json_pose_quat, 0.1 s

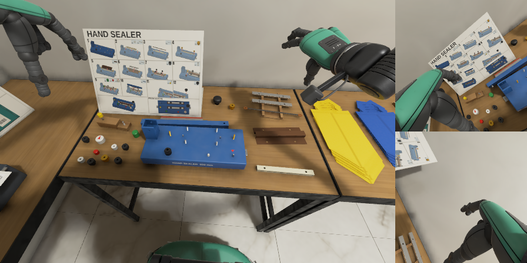R 594 -227 252, 65 -12 -75, 70 48 54, 96, tips 15 -12 123, 23 106 124, 6 106 125, -10 40 66, -21 39 60. L 417 284 322, 0 0 -100, -100 0 0, 96, tips 15 12 123, 23 -106 124, 6 -106 125, -10 -40 66, -21 -39 59. Base. Head 4 43. Camera 151 6 495, 61 6 -79, 8 -100 -1
{"right": {"position": [0.594, -0.227, 0.252], "rotation": [0.330, 0.493, 0.794, 0.132], "gripper": 0.096, "thumb": [0.015, -0.012, 0.123], "index": [0.023, 0.106, 0.124], "middle": [0.006, 0.106, 0.125], "ring": [-0.010, 0.040, 0.066], "little": [-0.021, 0.039, 0.060]}, "left": {"position": [0.417, 0.284, 0.322], "rotation": [0.001, 0.707, -0.708, 0.000], "gripper": 0.096, "thumb": [0.015, 0.012, 0.123], "index": [0.023, -0.106, 0.124], "middle": [0.006, -0.106, 0.125], "ring": [-0.010, -0.040, 0.066], "little": [-0.021, -0.039, 0.059]}, "base": [0.000, 0.000, 0.000], "head": [0.077, 0.746]}

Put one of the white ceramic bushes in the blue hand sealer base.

{"right": {"position": [0.561, -0.255, 0.194], "rotation": [0.177, 0.623, 0.756, 0.091], "little": [-0.021, 0.038, 0.060]}, "left": {"ring": [-0.010, -0.041, 0.066], "little": [-0.021, -0.040, 0.059]}}
